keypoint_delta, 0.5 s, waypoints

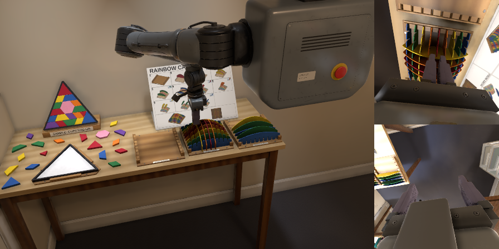R 630 429 1427, 0 100 0, 97 0 23, 94. L 8 737 1213, 0 100 0, -18 0 98, 10. Base. Camera 840, -2 53 85, 100 4 0

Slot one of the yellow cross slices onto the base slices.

R500500500 L500512500499500500501500500 B500500500
